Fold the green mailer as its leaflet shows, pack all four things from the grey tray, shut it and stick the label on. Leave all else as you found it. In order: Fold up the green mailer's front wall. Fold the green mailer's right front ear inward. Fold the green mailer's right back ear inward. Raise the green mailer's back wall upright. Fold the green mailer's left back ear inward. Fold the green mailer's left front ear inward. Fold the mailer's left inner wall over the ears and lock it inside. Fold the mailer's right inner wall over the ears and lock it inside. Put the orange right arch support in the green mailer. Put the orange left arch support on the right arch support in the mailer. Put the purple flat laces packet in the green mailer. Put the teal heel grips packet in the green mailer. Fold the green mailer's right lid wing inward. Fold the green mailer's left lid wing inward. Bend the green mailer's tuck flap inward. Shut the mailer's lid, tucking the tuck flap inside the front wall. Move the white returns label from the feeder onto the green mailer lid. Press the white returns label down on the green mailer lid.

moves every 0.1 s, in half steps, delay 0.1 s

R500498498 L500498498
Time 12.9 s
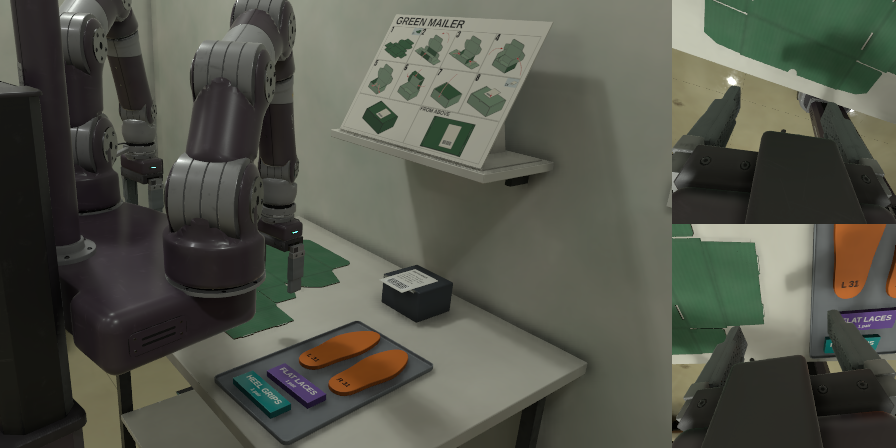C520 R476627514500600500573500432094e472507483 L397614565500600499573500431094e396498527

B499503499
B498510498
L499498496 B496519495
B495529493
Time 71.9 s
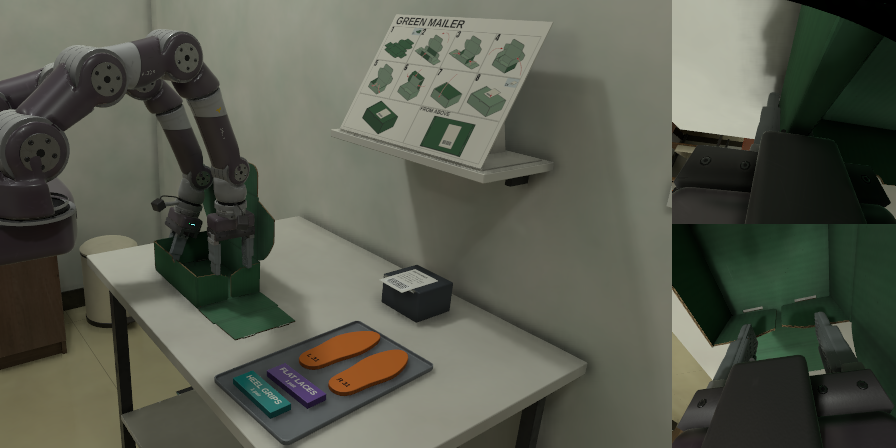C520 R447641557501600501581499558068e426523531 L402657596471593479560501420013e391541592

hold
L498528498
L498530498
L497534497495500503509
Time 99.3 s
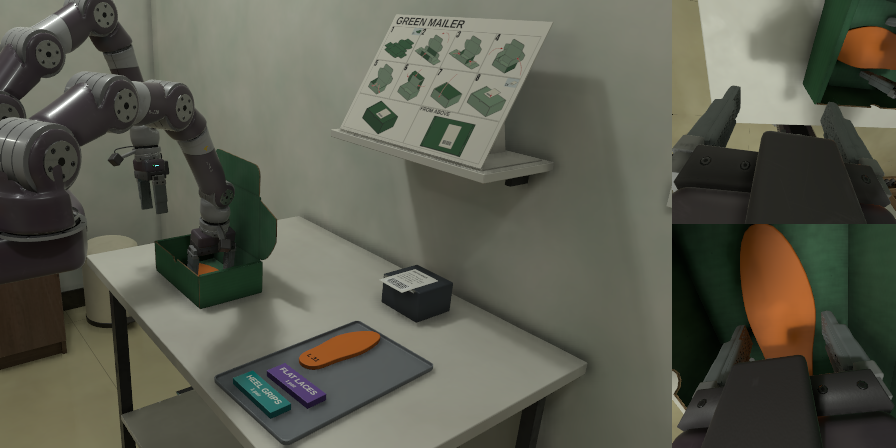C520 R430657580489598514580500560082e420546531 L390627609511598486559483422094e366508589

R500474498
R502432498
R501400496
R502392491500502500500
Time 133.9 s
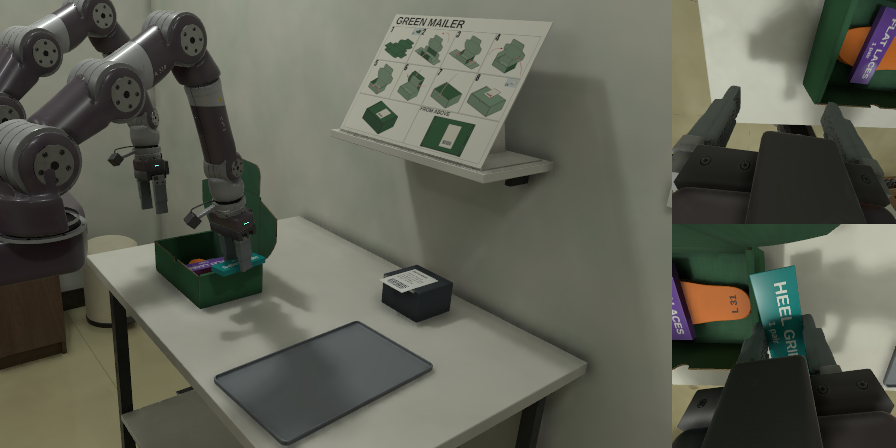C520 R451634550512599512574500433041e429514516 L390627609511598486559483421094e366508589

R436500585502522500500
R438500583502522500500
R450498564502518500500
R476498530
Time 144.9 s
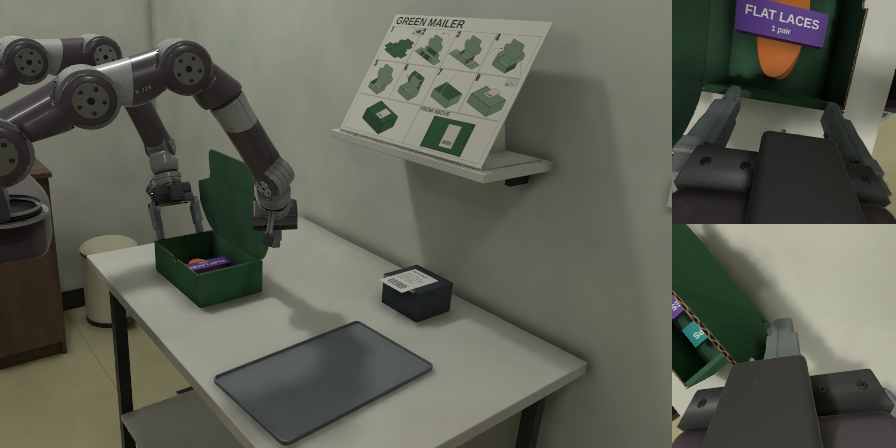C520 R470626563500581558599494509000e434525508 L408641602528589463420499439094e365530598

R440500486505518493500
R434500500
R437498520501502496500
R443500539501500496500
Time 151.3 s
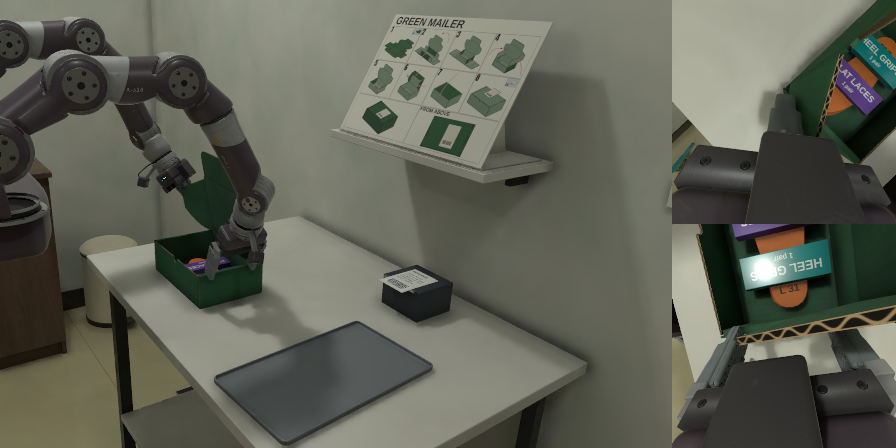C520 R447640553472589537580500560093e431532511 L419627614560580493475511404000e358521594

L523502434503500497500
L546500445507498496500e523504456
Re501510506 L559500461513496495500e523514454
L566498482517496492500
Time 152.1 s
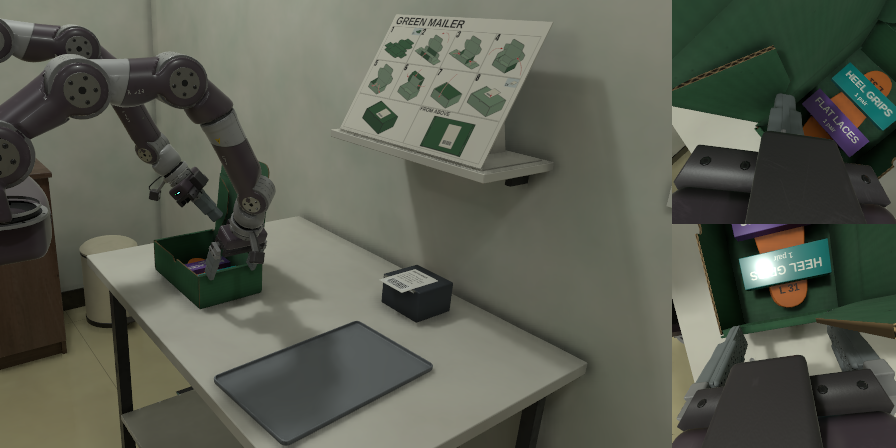C520 R447640553472589537579500561093e431532511 L433627601565576508481526405000e362525578

L426498508477510507500e465480536
L413496531479510509500
L422492556491508508500
L448474554508510509500
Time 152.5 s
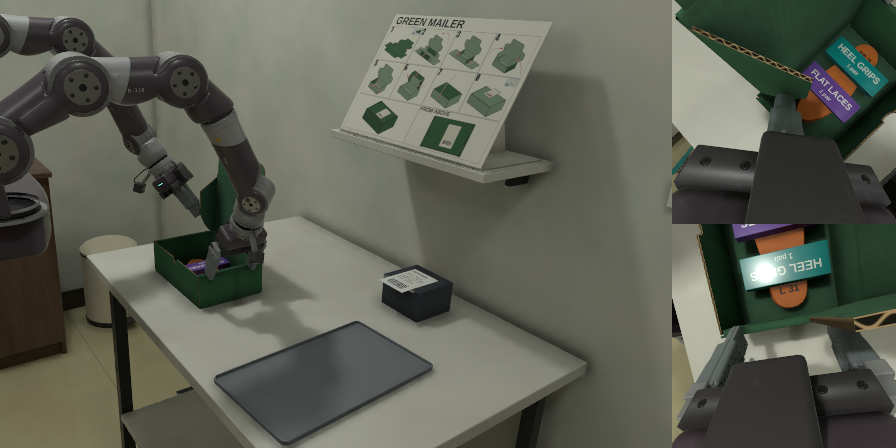C520 R447640553472588537579500561094e432531511 L419626605561579495474514404000e356521584

L472452541523516511527
L486440532529520512500
L494440528529522512534
L503444526529522512500
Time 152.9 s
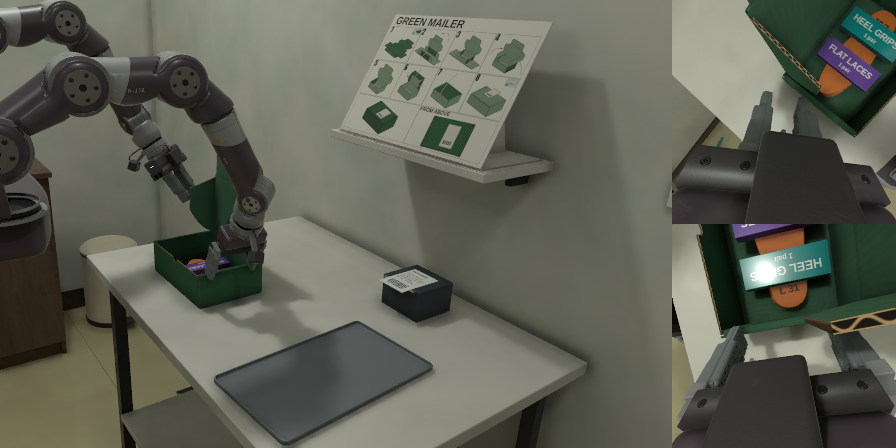C520 R447640553472588537579500561094e432532511 L413617614556583501462526411041e351513586

L515450521530522514515
L527456519530520516500
L532462516528518517511
L537462512528520515500
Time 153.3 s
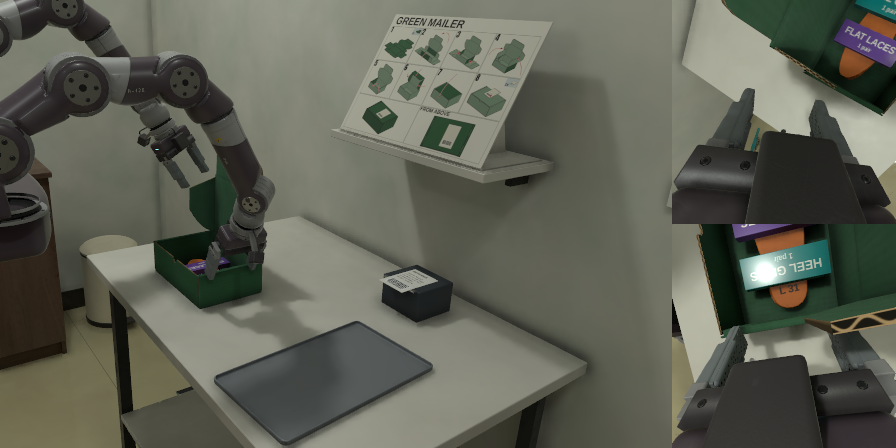C520 R447640553472588537579500561094e432532511 L416607619548587511446539425075e352504583

L543464509528520515511
L551466497527520511500
L559468481526518507500
L563482452516514497500
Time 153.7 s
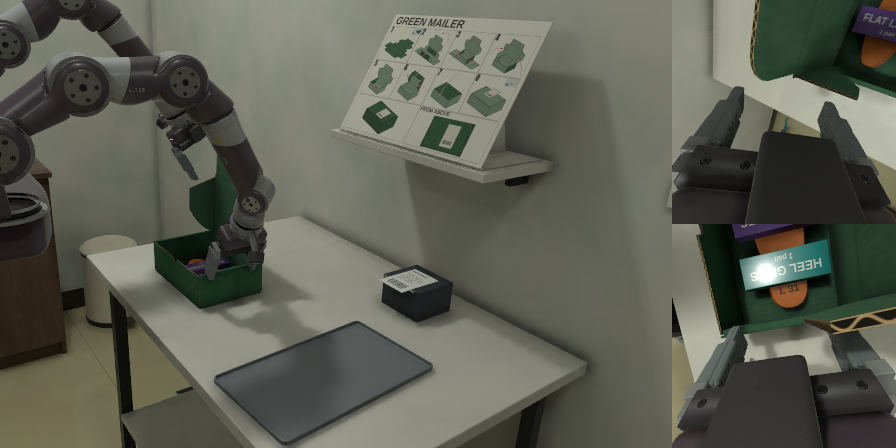C520 R447640553472588537579500561094e432531511 L426600619542588522432546443086e358500580

L561496432506508489500
L538502449500504490500
L514500479
hold
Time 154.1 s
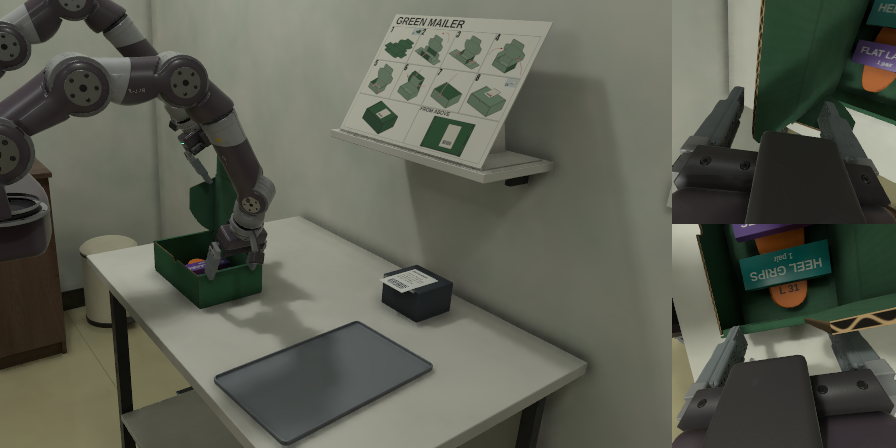C520 R447640553471588537579500561094e432531511 L436599609547585523432552449086e363500574

hold
hold
hold
R498520498 L503500487503500493500
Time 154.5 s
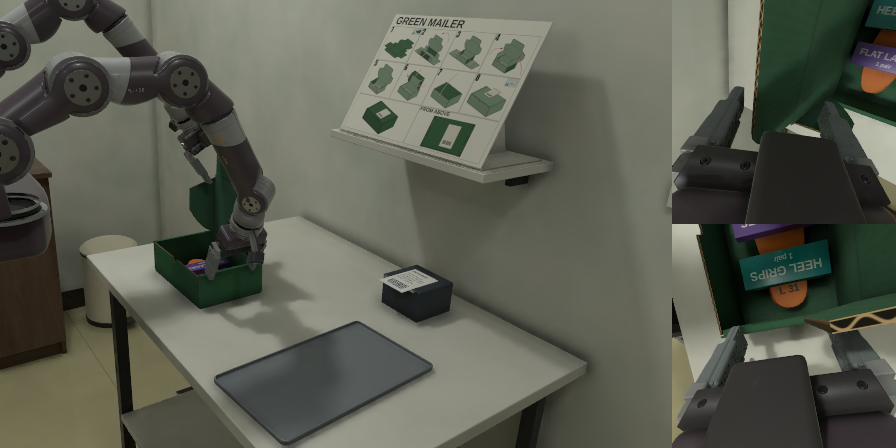C520 R447640553471588537579500561094e432531511 L436598609548585523432552449086e363500574

R498524498 L506502472505502487476
L507504464505504485500
L507506464505504485460
L507506466505504485476
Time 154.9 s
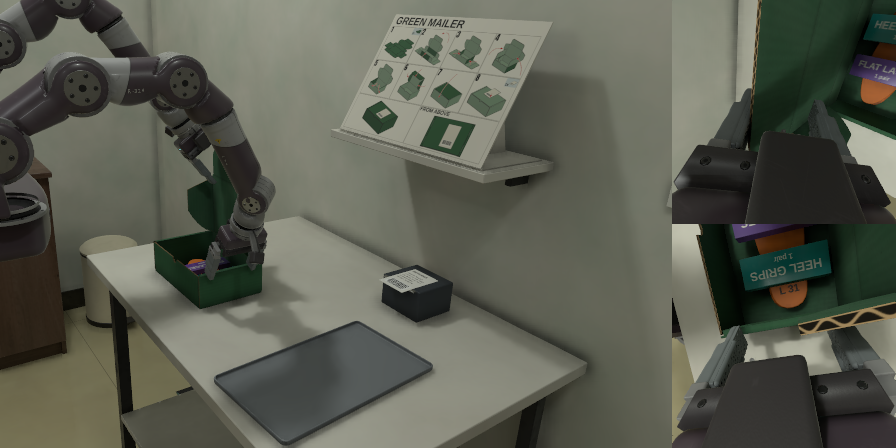C520 R447640553471588537579500561094e432532511 L437598603556579524436560452049e363499572

L507508468504504483469
L510508478510504478500
L515502493515506472493
L513504501518506470500
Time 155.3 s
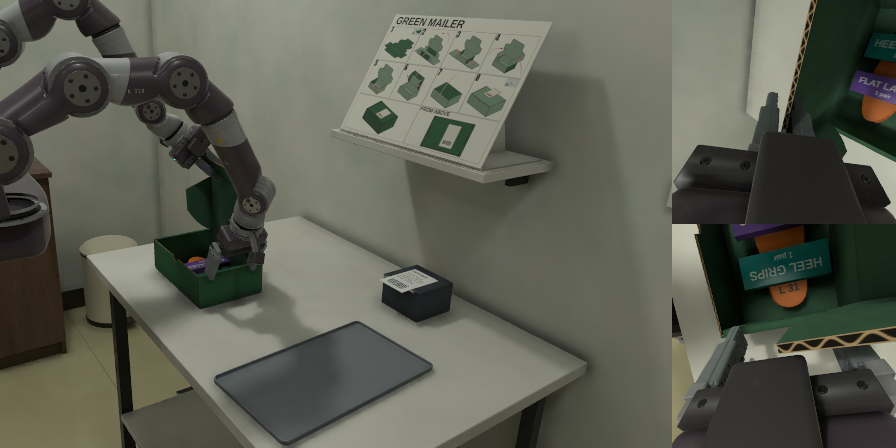C520 R447640553471588537580500561094e432532511 L437600598567569527444571457010e363500569

L511504504520506467503
L509508504522504469500
L509510506522504469507
L511514506522504469500
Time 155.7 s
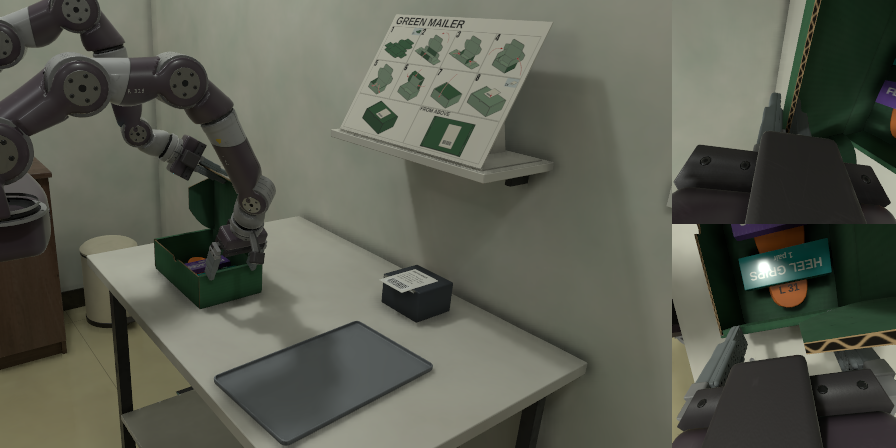C520 R447640553472588537580500561094e432532511 L438601598581549532460586470009e367506570

L511514506522502469512
L511514504522502469500
L509514504520502471503
L507512503515502483500
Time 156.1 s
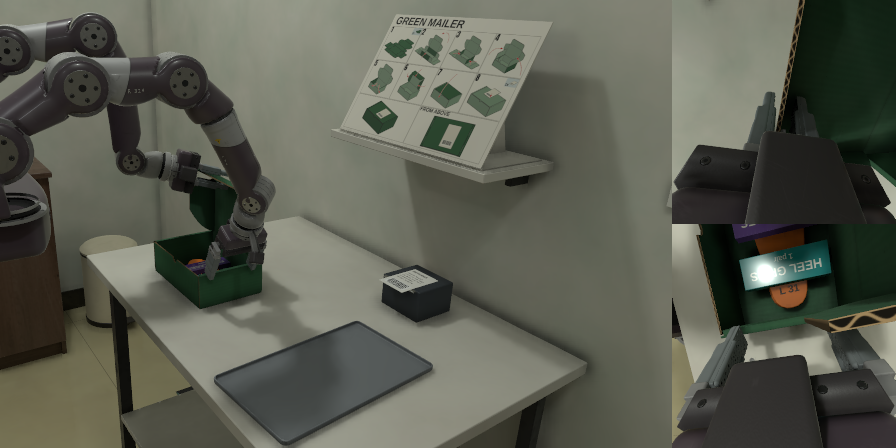C520 R447640553471588537580500561094e432532511 L440603599590525536480597484025e374518573

L505508503505500495500
L508506507492498510500
L512506510483496524509
L514504509478496531500
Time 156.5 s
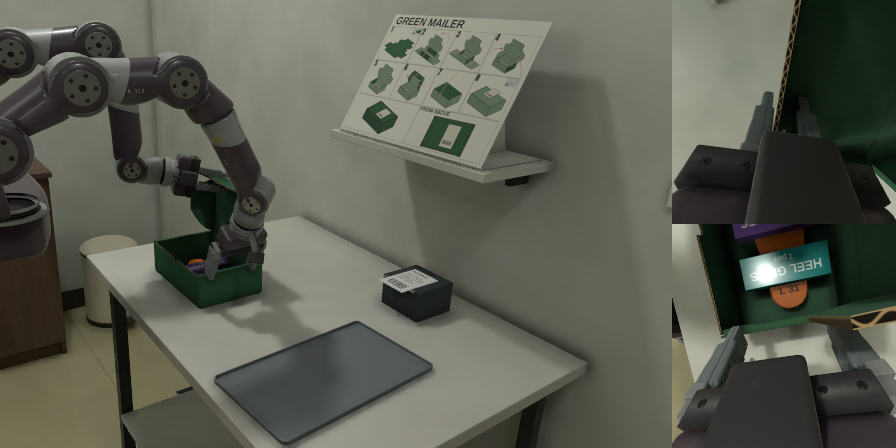C520 R447640553471588537580500561094e432532511 L441604600590525536479597484034e376522574

L514502507478496531509
L512500508478496531500
L510500508478496531509
L502504502480496531500
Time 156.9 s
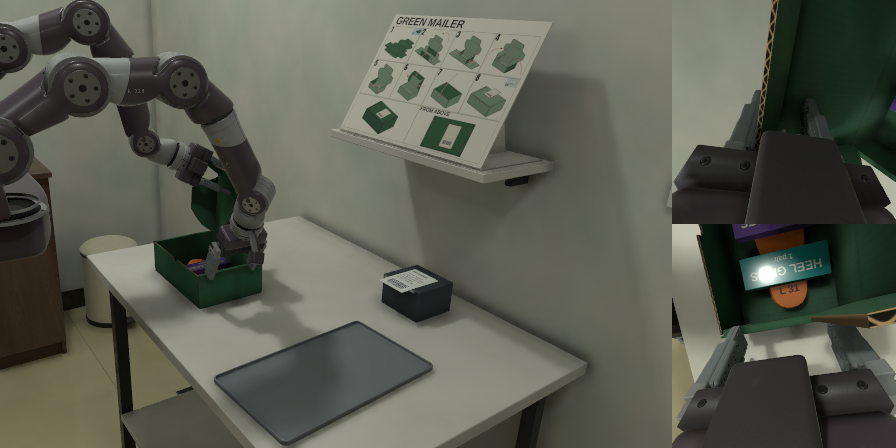C520 R447640553471588537580500561094e432532511 L443604601580550533459586468053e371512572

L492508493480496533513
L482512483478496533500
L477512478478494533515
L475510477480496533500
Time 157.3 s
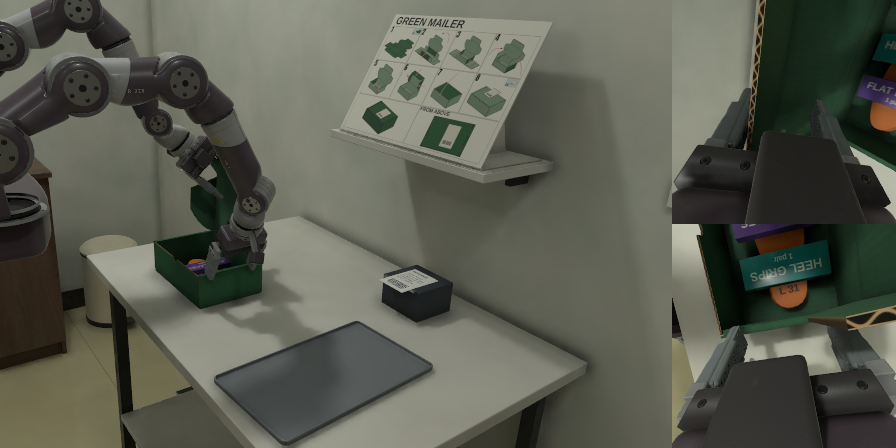C520 R447640553471588537580500561094e432532511 L440606599565572526442568455079e368506571

L477508478480496533513
L482506481483498528500
L487502488489498523500
L488500492492498520500
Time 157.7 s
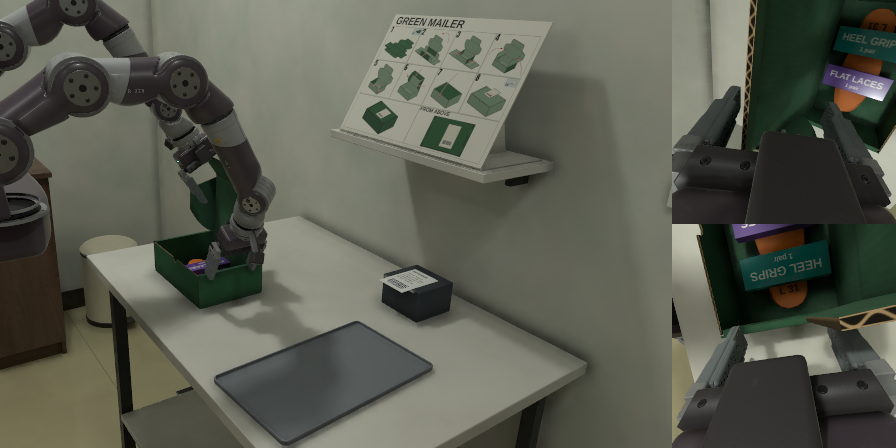C520 R447640553471588537580500561094e432532511 L435607595547587517431548446094e367503570

L488498490490496522500
L485496485487496527500
L475496479484498532500
L462500467485498534500
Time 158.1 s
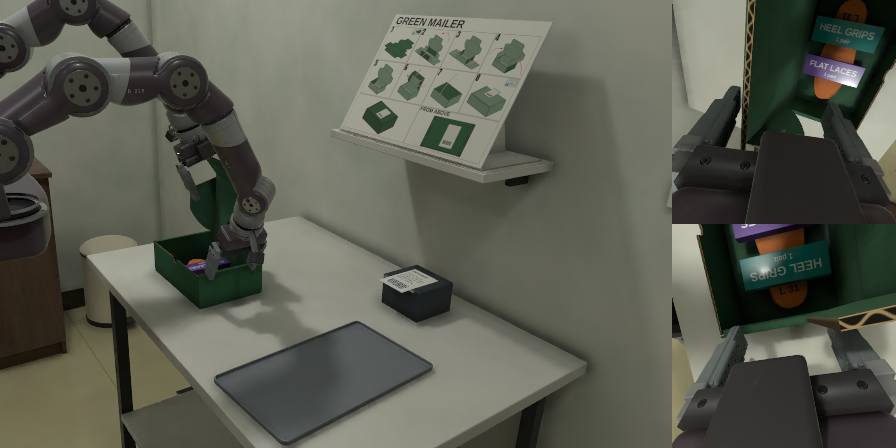C520 R447640553471588537580500561094e432532511 L432606593530595512425531442094e367502569

L453506461486498532500
L450512459491498524500
L451518461494500518500
L453522463495500513500
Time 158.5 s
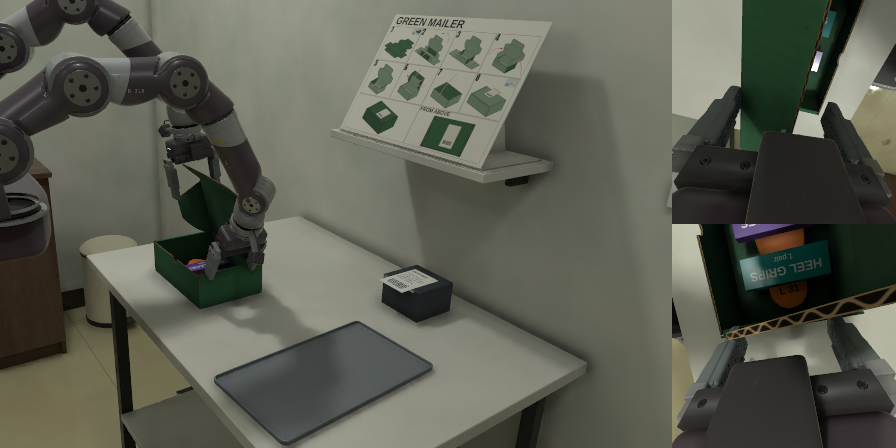C520 R447640553471588537580500561094e432532511 L422607585511599504422511439094e367502567

L453528461493500516500
L453534461492500522500
L453544461490500529500
L456552464489502533500
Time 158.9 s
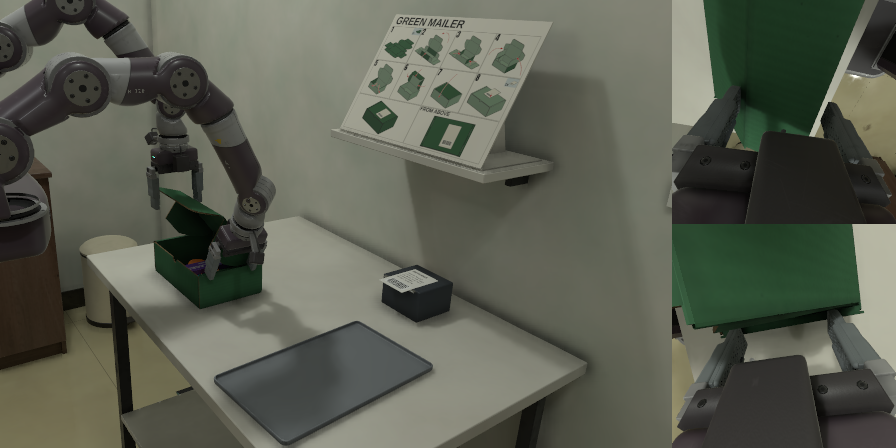C520 R447640553471588537580500560094e432532511 L411613577498600500421499439094e368502565

L465548471492502528500
L483528485496500517500
L495510495
hold
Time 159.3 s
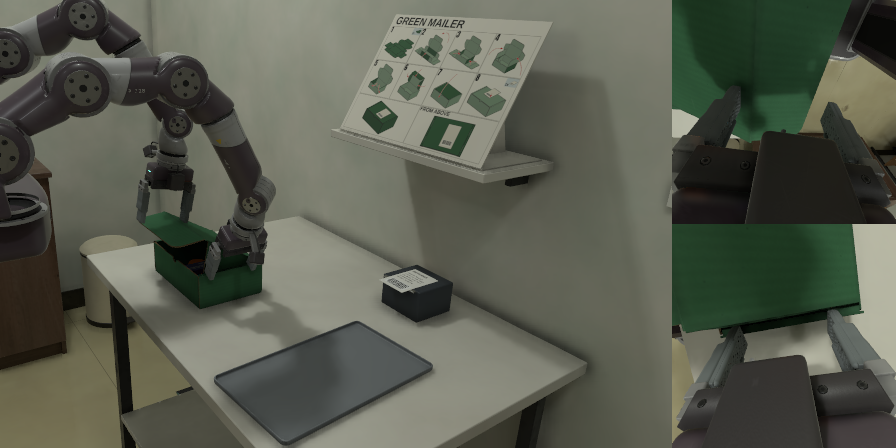C520 R447640553471588537580500561094e432532511 L405621572481598496422483439094e374509564

hold
L505502503500500498500
L509504506499500496491
L512504510501500494500
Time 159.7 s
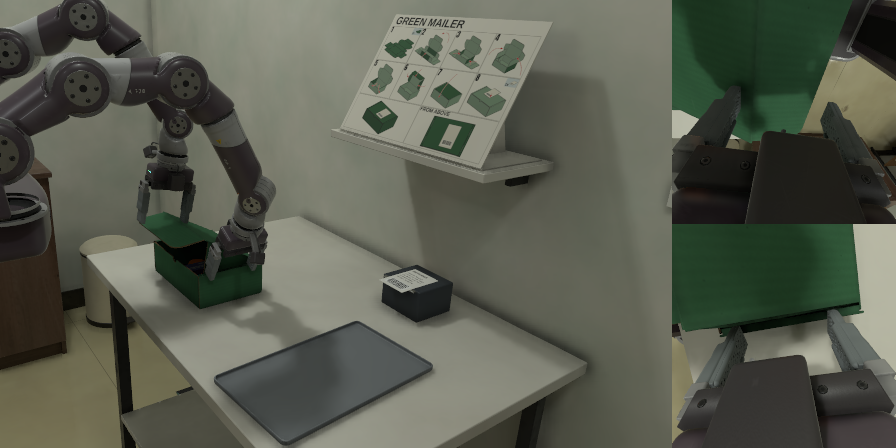C520 R447640553471588537579500561094e432532511 L406621572482598496422484439094e374509564

L510506510502500491479
L508508509506500482500
L505510505508500472500
L505510505509500467500
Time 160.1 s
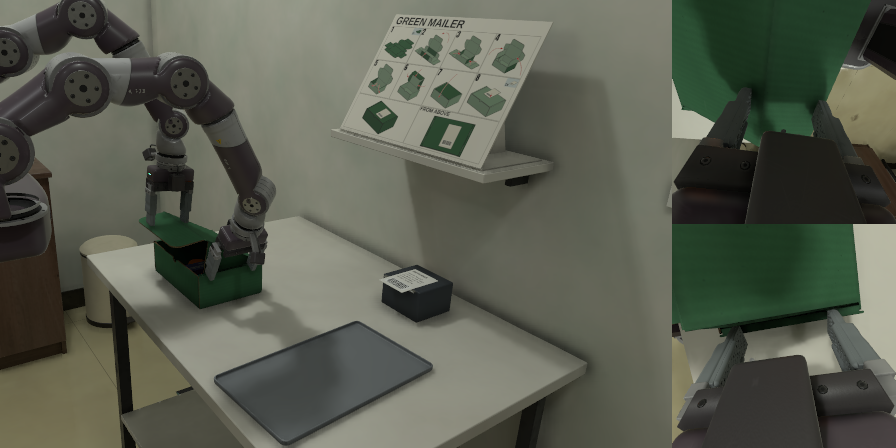C520 R447640553471588537579500561094e432532511 L408622574493600499421493439072e373508565

L505508505509500467497
L508506509509500467500
L512506508509502467500
L515508511510502469500
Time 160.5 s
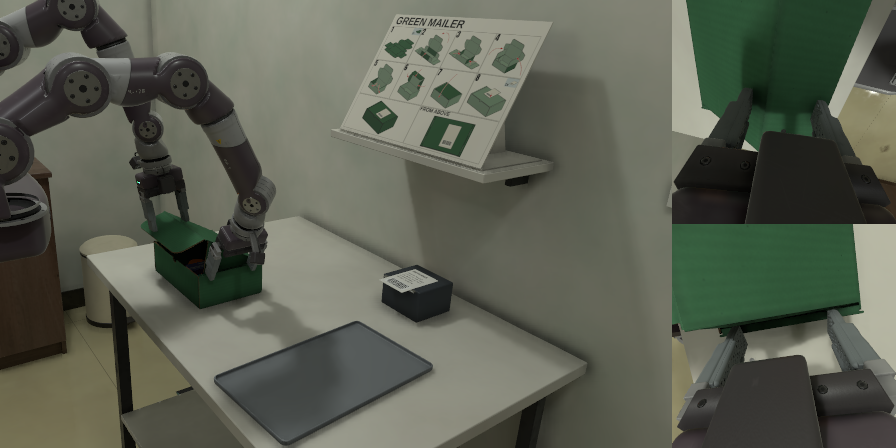C520 R447640553471588537579500561094e432532511 L409624575517598505422517439069e369504564

L520508516510502471500
L525508523511502475500
L531508528508502482500
L534508527506502489500
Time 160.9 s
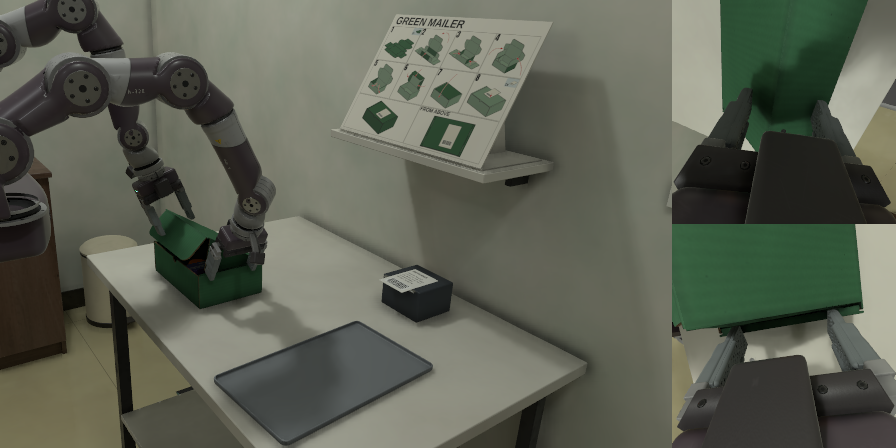C520 R447640553472588537579500561094e432532511 L413625578536593511426535442069e368506565

L533510528506502491491
L520516518506502489500
L508522507506502489500
L498526498
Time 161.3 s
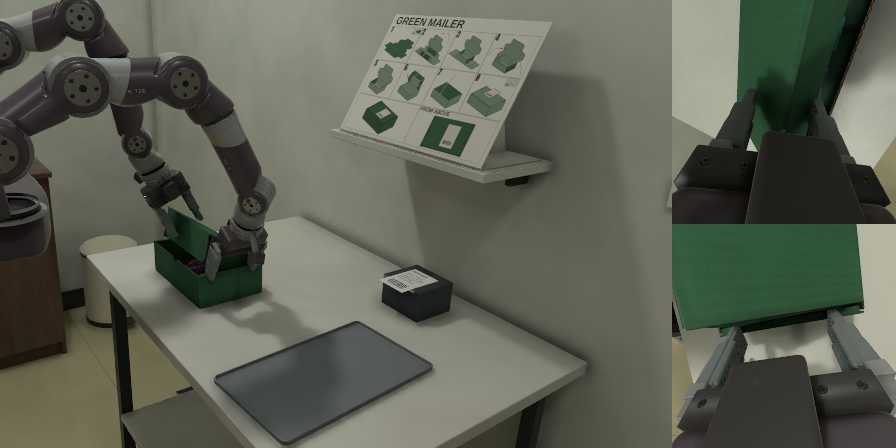C520 R447640553472588537579500561094e432532511 L418628582543589513429543444061e371509567

L495526497500500502507
L495526495496498509500
L495526495495498513500
L497518497
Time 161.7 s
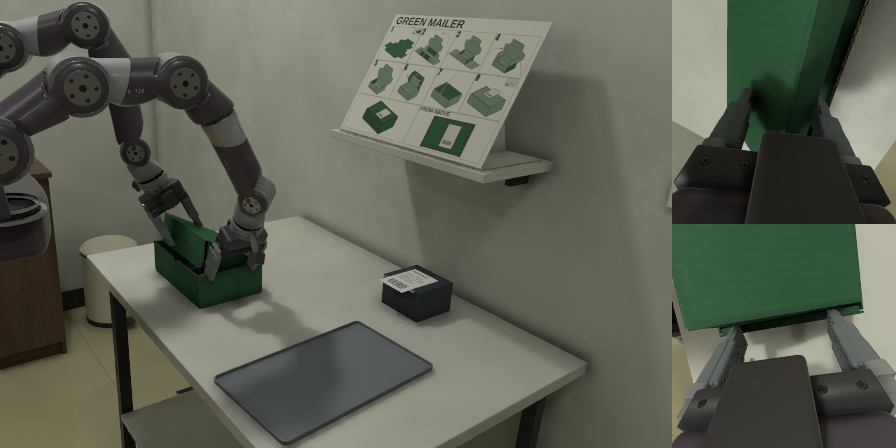C520 R447640553472588537579500561094e432532511 L416633581541590513428540444068e373513568

L500510498497500505500
hold
hold
L495508495499500504500
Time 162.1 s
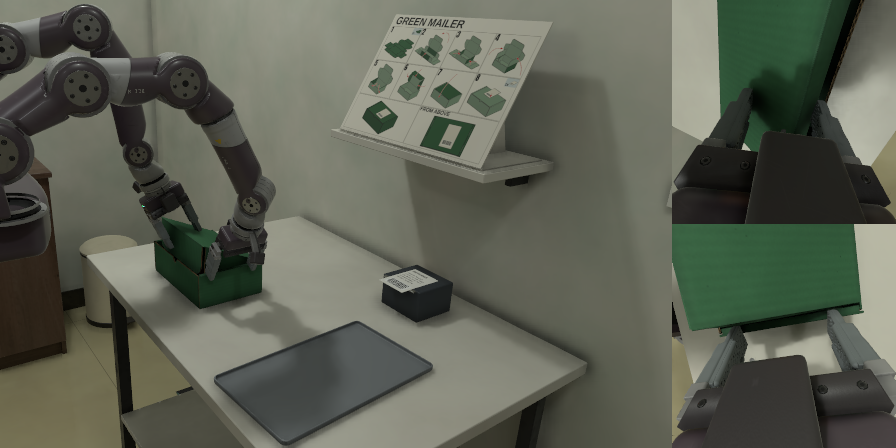C520 R447640553472588537579500561094e432532511 L416634580538592512427538443069e374514568

L490512492497500507510
L485514489494500509500
L485512489494498511512
L485514487492498520500
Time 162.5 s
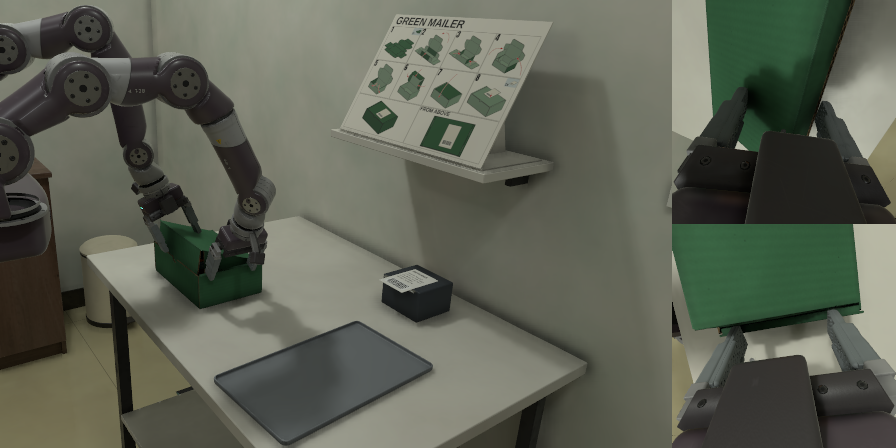C520 R447640553471588537579500561094e432532511 L414636579534594510426533442090e374515567

R497518497 L489512488489498527503
R509494486490502492500 L492514490488498529500
R523470473485500487495 L494518493490498531500
R531460473479500480500 L495520495493500526500
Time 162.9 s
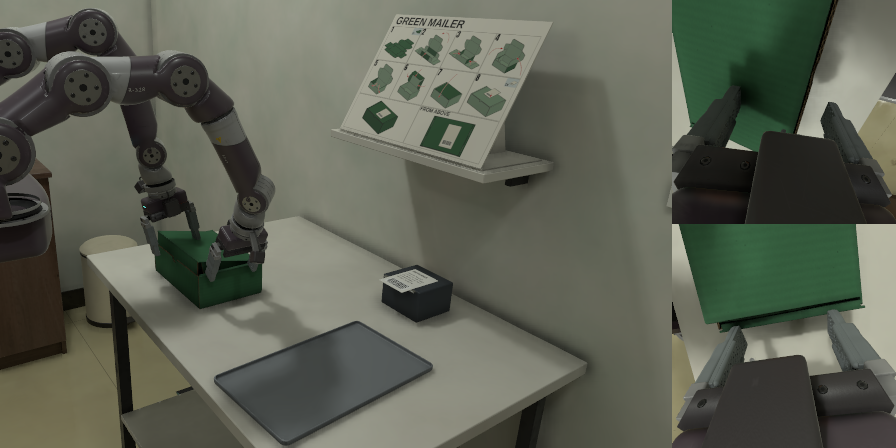C520 R449639551474590534579500561094e432531511 L412639577516599504422515439094e376516567

R528474476474500475490 L493518495495500515500
R525482482471500471500 L493514495496500509500
R526486486471500471490 L496500499498498502500
R530486485473500471500 L497468505498492500500
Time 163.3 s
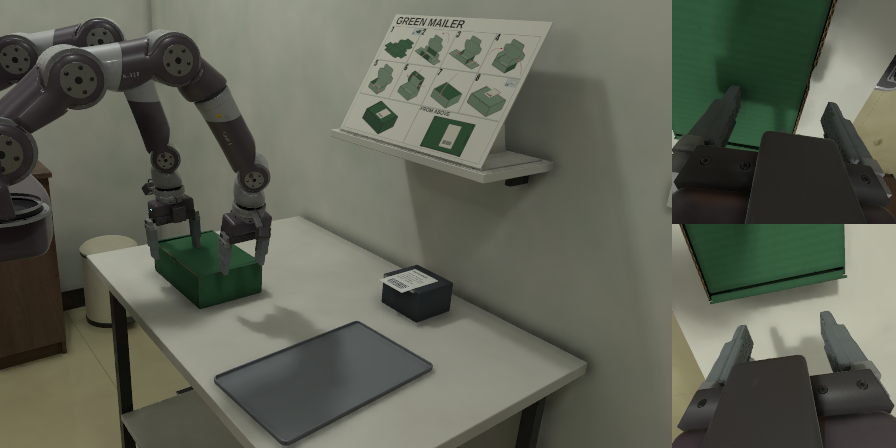C520 R455634547490598517579497561069e427522512 L411642577505600502421505439094e379520568

R536486486479500470490 L498438511496484499495
R545486492495504468500 L497442517494474499500
R553488501511506467495 L496460521492466500491
R560490502520506467500 L497472523490462500500
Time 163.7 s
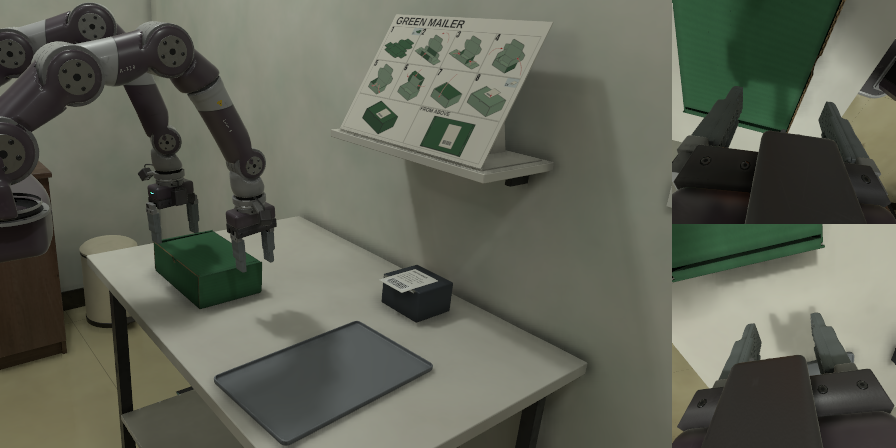C520 R464632545512599509578486560054e424519515 L411632579506600499431503428080e375513569

R562490501520506467496 L499476525490462500491
R561488499520508469500 L499476523492464500500
R558488502520508471495e488526474 L499476523492466500491e494486522
R555488500520506471500e467550460 L496476521492466500500e494484520
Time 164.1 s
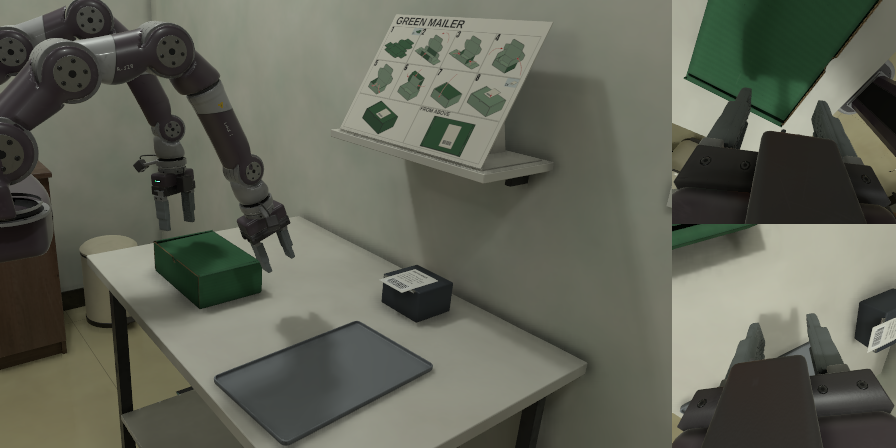C520 R477630546533592521575461553045e425519512 L411627584507600494453498412062e371510573

R553488499518506472500e453566453 L496478519492466500500e492488518
R553486499518506470495e449580454 L496476521494466499492e494496511
R557484498520506467500 L497476523492464500500
R544488497517506474500 L498482519494472499500
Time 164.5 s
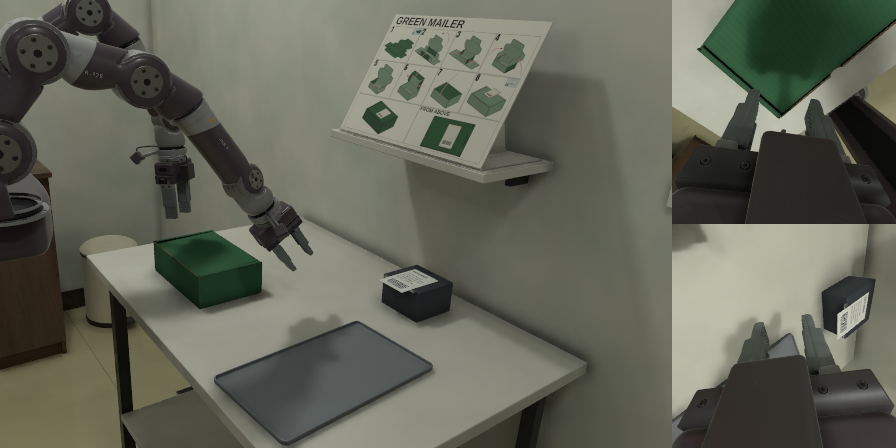C520 R488628546552579531567439543040e417531503 L411622589509599491477493403054e369507576

R520490496 L498490509496486501500
R505494497 L498496502
Re498508498
Re491518496 Le500502498
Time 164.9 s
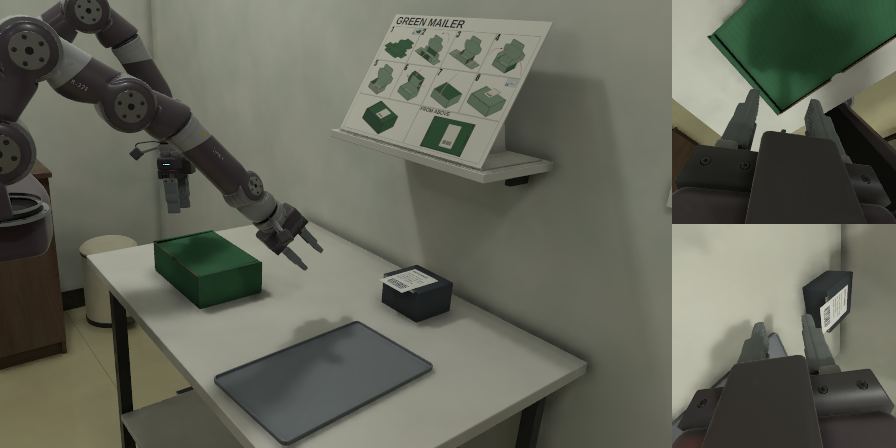C520 R493627546559573534562432538040e412540498 L411620591509599489487490401054e368506578

R504496501503500495495 L498496502500496500491
R525492503511502485500 L498486511496482499500
R547488500517504474495e504544491 L496478519494468499489e493496508
R560484495520504469500e518534496 L499474525492464500500
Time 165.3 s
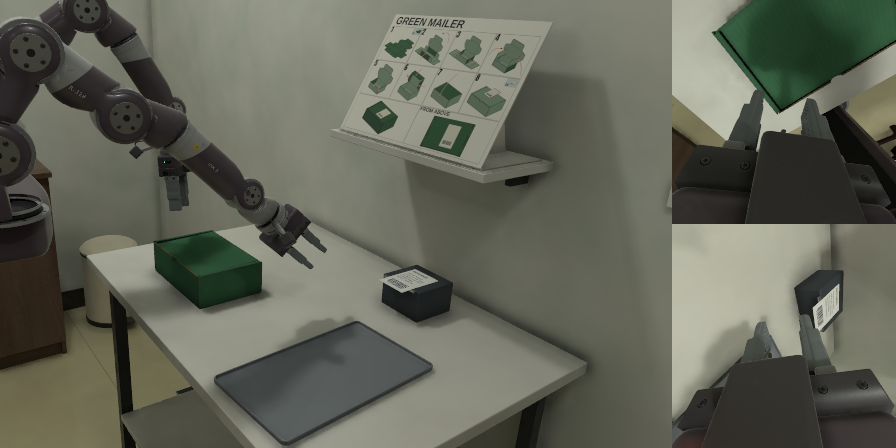C520 R497626546564567537558426534030e411545497 L411618592510599488495488401036e367506578

R568482492522502467496e536526498 L497474525492462500491
R572478491522498467500e547526498 L497474523492462500500
R575476486522492467500e555532490 L499474523492462500491
R577474486520490469500e556542486 L499474523492464500500e491498506
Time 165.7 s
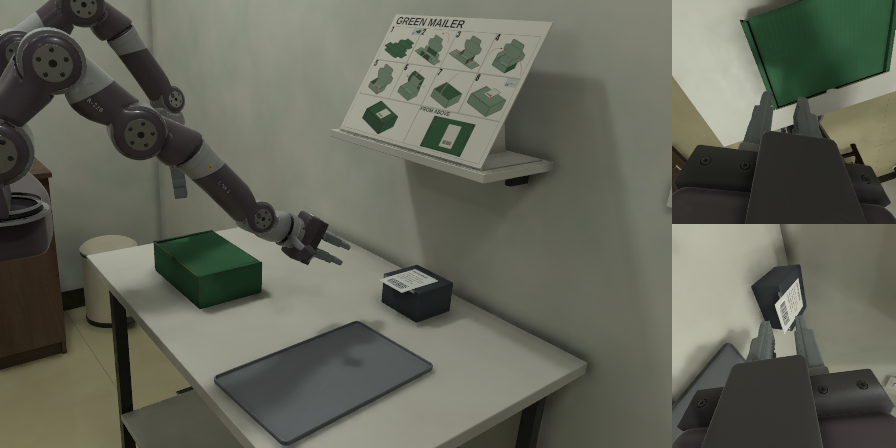C520 R511622545577544545539410522026e417551496 L411613598514598485523483404018e363503581

R579474485520488469500e558552484 L499472525489462498482e493496506
R579474485520488469500e560560483 L497472525489462498500e492496510
R565478486518490472500e554556484 L497476523492468500500e492498510
R535486491511494483500 L497486513496482501500
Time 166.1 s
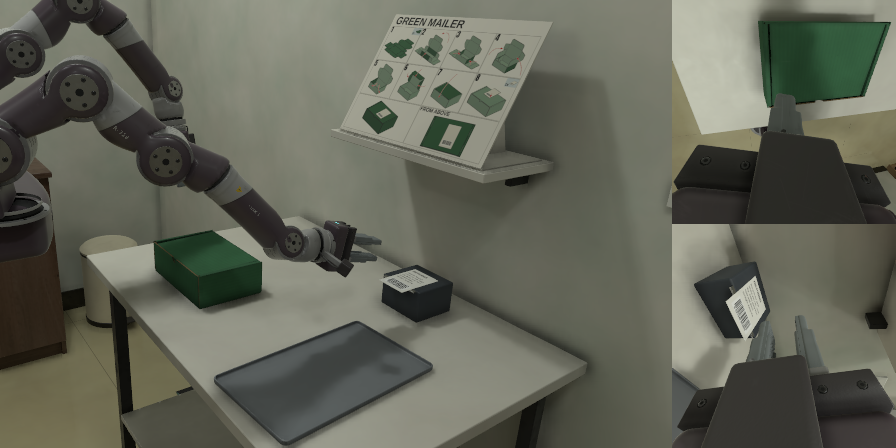C520 R528617542580520556517402511026e429561493 L411607603519597483548476415000e360501583

hold
L496498499
hold
hold
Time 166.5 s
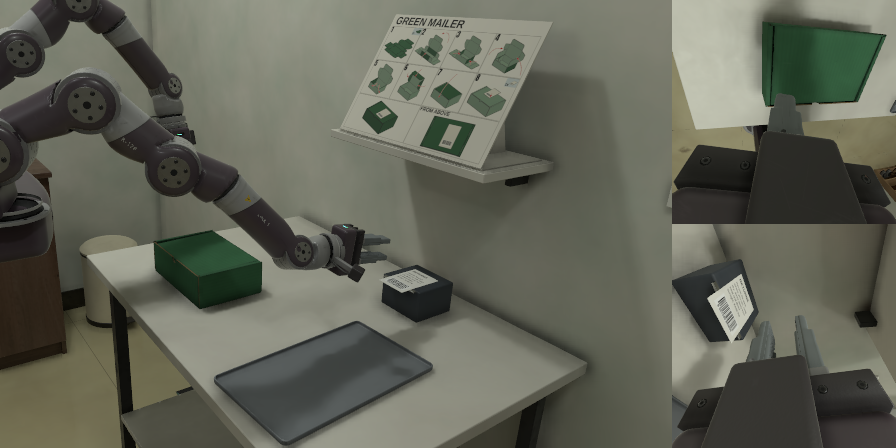C520 R531616541580514558512401508026e433565492 L411606604519597483552476418000e359501584

hold
hold
L496498499
hold
L496498501
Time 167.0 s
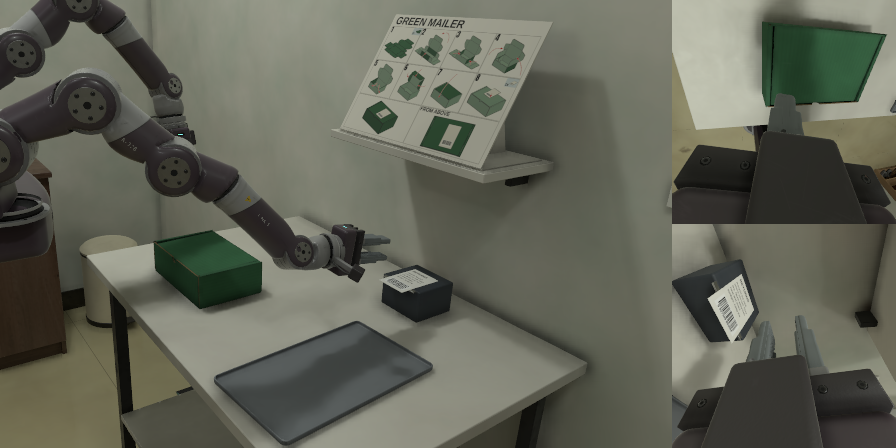C520 R531616541580514558512401508026e433565492 L411606604519597483552476418000e359501584

hold
hold
R498504498 L498504498
R498516498e502522500 L498518498e500520502
R498532500e502540500 L498534498e500538502
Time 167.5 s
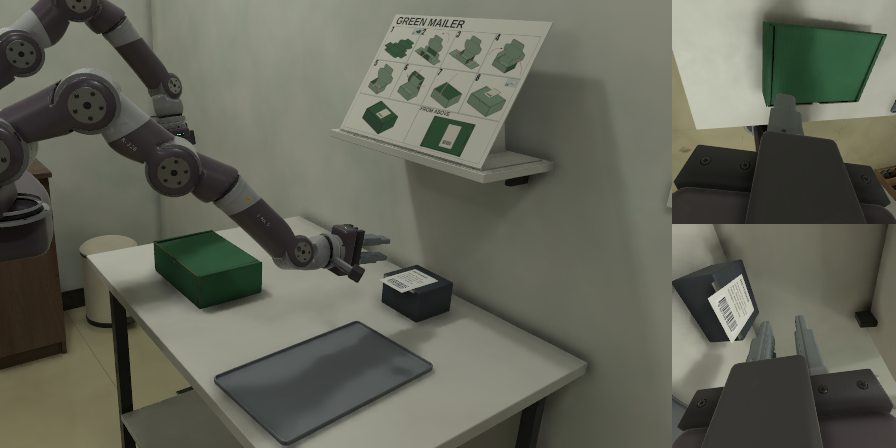C520 R531617541580514558512401508026e433565492 L411607604519597483552476418000e359501584

R498546500e502552502 L498548500e500548502
R498550500e502554502 L498550500e503550503
R496548499e502552500 L498550500e503550503
R496542499e500548500 L498542500e500546502
